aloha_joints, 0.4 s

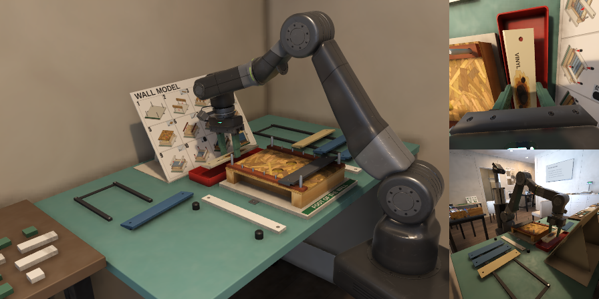R joints -20 45 64 0 79 96, 612 137 45, -13 -4 -99, 96 24 -13, 50. Torso joints 298. Base. Camera -444 788 534, 80 -48 -36, -53 -85 -5
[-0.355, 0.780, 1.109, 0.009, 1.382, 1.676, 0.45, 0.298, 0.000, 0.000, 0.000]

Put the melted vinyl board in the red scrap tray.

[-0.358, 0.813, 1.141, 0.009, 1.317, 1.678, 0.36, 0.298, 0.000, 0.000, 0.001]
